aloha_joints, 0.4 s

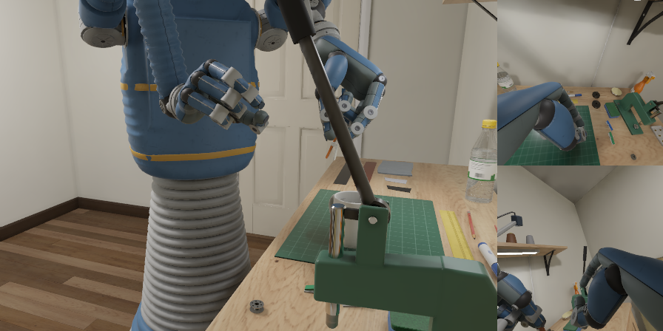R joints 119 -3 18 123 5 98 33, 727 -69 264, 77 52 -37, 63 -52 57, 13, tips 29 47 176, 31 103 179, 11 70 119, -19 65 107. L joints 132 9 32 107 72 38 -7, 769 75 226, 33 -51 -79, -59 -77 24, 0, tips 27 -62 196, 30 -90 198, 11 -72 101, -19 -69 90. Torso joints 341. Camera 1374 -383 344, -89 39 -24, 40 91 0
[2.308, 0.157, 0.554, 1.865, 1.248, 0.655, -0.128, 0.00, 0.027, -0.062, 0.196, 0.030, -0.090, 0.198, 0.011, -0.072, 0.101, -0.019, -0.069, 0.090, 2.078, -0.051, 0.307, 2.150, 0.083, 1.703, 0.579, 0.09, 0.029, 0.047, 0.176, 0.031, 0.103, 0.179, 0.011, 0.070, 0.119, -0.019, 0.065, 0.107, 0.341]

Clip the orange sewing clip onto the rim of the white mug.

[2.258, 0.066, 0.575, 1.839, 1.262, 0.816, -0.095, 0.00, 0.029, -0.079, 0.190, 0.032, -0.075, 0.192, 0.011, -0.072, 0.101, -0.019, -0.069, 0.090, 2.078, -0.050, 0.307, 2.150, 0.083, 1.704, 0.579, 0.09, 0.029, 0.047, 0.176, 0.031, 0.103, 0.179, 0.011, 0.070, 0.119, -0.019, 0.065, 0.107, 0.341]
